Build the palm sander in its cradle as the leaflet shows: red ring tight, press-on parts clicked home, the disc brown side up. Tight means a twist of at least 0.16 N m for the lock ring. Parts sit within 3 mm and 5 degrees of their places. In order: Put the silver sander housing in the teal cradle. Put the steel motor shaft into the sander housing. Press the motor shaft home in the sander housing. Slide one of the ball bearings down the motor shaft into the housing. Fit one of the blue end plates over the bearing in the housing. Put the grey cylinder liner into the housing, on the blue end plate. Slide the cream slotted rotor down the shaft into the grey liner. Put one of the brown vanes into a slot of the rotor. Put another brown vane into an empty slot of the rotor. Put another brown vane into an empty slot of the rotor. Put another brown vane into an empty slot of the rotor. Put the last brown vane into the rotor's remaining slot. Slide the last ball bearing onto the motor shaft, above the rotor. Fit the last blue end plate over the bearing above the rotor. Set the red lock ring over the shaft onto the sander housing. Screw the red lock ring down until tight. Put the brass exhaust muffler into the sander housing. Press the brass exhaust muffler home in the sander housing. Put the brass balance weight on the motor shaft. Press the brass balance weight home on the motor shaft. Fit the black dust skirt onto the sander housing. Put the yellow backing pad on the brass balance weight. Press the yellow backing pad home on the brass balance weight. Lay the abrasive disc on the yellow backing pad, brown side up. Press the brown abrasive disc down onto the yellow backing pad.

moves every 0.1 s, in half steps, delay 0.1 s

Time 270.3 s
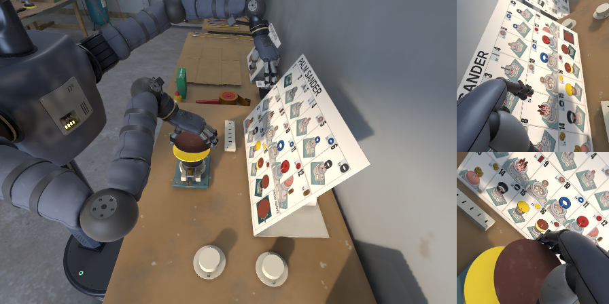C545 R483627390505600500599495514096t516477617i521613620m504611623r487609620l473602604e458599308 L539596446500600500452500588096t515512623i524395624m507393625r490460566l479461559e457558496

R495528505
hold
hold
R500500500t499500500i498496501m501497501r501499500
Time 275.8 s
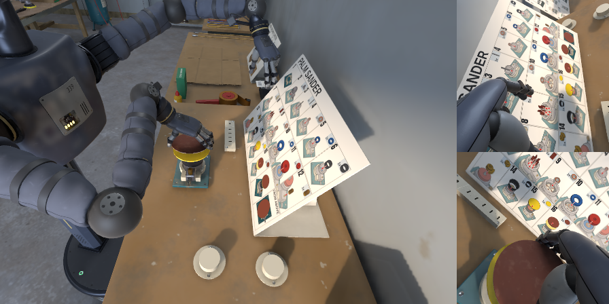C545 R482632392504600501599496515096t515477617i521613620m504610623r487610620l472603603e458601308 L539596446500600500452500588096t515512623i524395624m507393625r490460566l479461559e457558496

R498500500507500491500
R496500501508500488500i500496501
R496500501508500488500
R498500500508500488500
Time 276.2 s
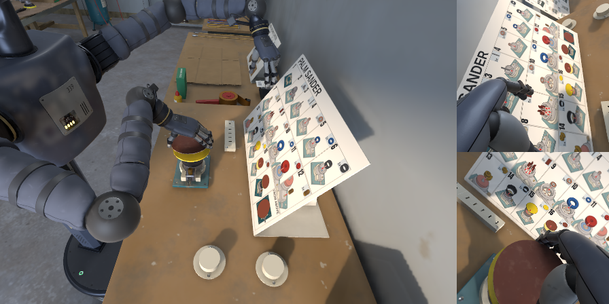C545 R481632393513599507598486515096t515477617i521613620m504610623r487610620l472603603e457603306 L539596446500600500452500588096t515512623i524395624m507393625r490460566l479461559e457558496

R498502500506500489500
R498510500505500493500e496504490
R498520500
R502518500
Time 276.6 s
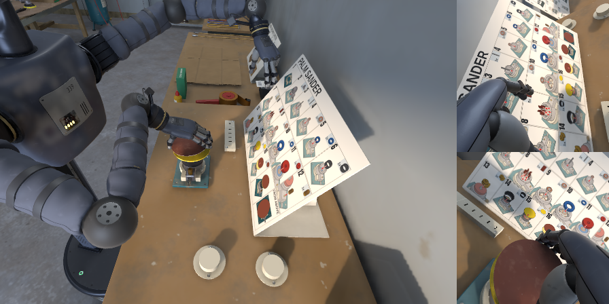C545 R481634393517598510597482514096t515477617i521613620m504610623r487610620l472603603e456604304 L539596446500600500452500588096t515512623i524395624m507393625r490460566l479461559e457558496

R506512499
hold
R502502500
hold
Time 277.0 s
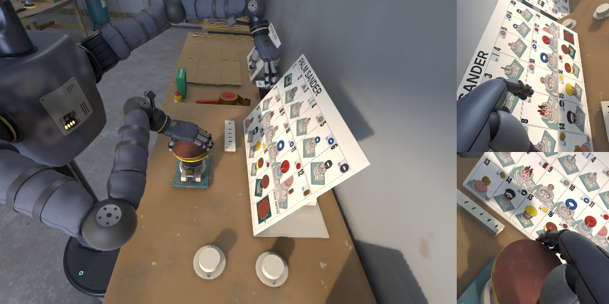C545 R482636393517598510597482514096t515477617i521613620m504610623r487610620l472603603e456605304 L539596446500600500452500588096t515512623i524395624m507393625r490460566l479461559e457558496

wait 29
Rt499500500i500497501
Rt499500500i500499500m500499500l500501500
Rt500500499i500501500m500501500r500501500
Rt499498499i500502499m500502499r500502499l500501499
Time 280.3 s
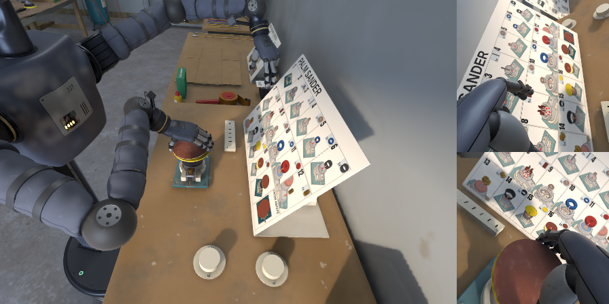C545 R482636393517598510597482514096t515477616i521614619m504611623r487610620l472604603e456605304 L539596446500600500452500588096t515512623i524395624m507393625r490460566l479461559e457558496

Rt499496498i500503498m500503498r500504498l500503498
Rt499495497i500504497m500504497r500505497l500504497
Rt500494496i500506495m500509493r500508494l500510493
Rt501498499r500508494l500512490
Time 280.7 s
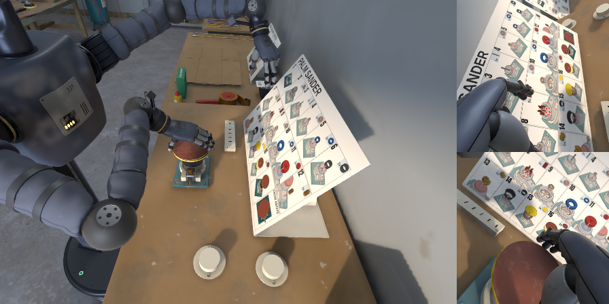C545 R482636393517598510597482514096t514471613i521618616m504616619r487616616l472609599e456605304 L539596446500600500452500588096t515512623i524395624m507393625r490460566l479461559e457558496

Rt501501501i500503498m500506496
hold
Rr501501499l499503497
R500496500497500505500
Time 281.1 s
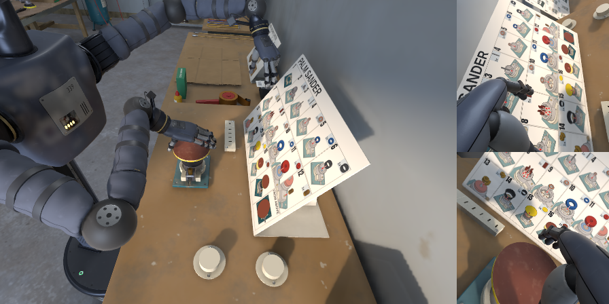C545 R482636393517598510597482514096t515472614i521621614m504622615r487622612l472615594e456605304 L539596446500600500452500588096t515512623i524395624m507393625r490460566l479461559e457558496

R500490502492500513500
R503486504489500518500
R507486503487500520500
R527490504490500516500
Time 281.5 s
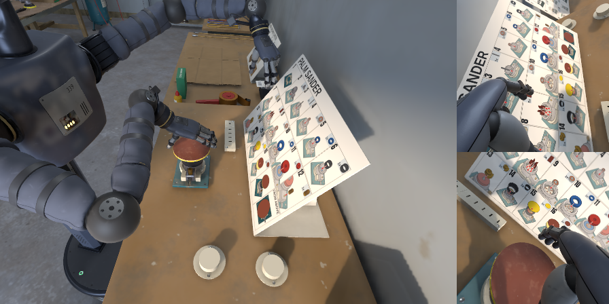C545 R483633393503600501599497515096t515472614i521621614m504622615r488622612l472616593e458602308 L539596446500600500452500588096t515512623i524395624m507393625r490460566l479461559e457558496

R550494506495500509500
R568500505499500504500
R576502506e506484511
R560506504e504490510
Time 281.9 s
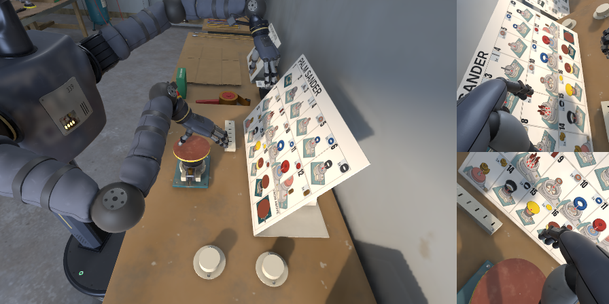C545 R496633394500600500599500515096t515472614i521621614m504622615r488622612l472616593e459599311 L539596446500600500452500588096t515512623i524395624m507393625r490460566l479461559e457558496

R537508502
R516510501
R506510501
R502512500
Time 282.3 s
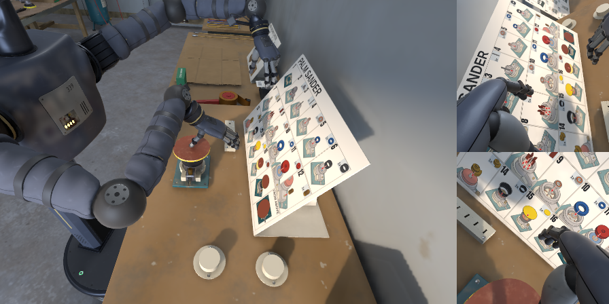C545 R501635395500600500599500515096t515472614i521621614m504622615r488622612l472616593e459599312 L539596446500600500452500588096t515512623i524395624m507393625r490460566l479461559e457558496

R502512500500500500500
R502516500
R502518500t499501500
R502522500
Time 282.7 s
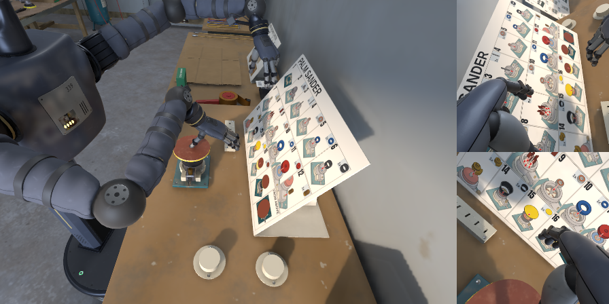C545 R501636395499600500599501515096t515471613i521621614m504622615r488622612l472616593e459600312 L539596446500600500452500588096t515512623i524395624m507393625r490460566l479461559e457558496

R502526500
R504530499
R504530497
R504530497t501502501
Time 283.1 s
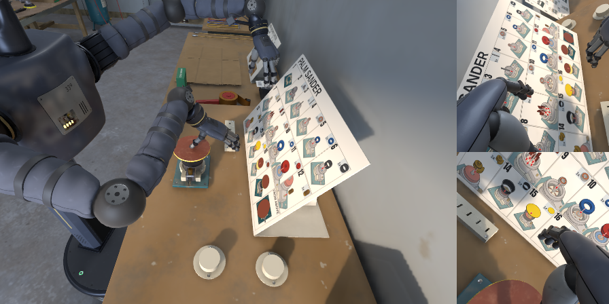C545 R501637395496600500599504516096t514471613i521621614m504622615r488622612l472616593e459600313 L539596446500600500452500588096t515512623i524395624m507393625r490460566l479461559e457558496

hold
R501518496t502503501
R501504496
R499488496t502502501
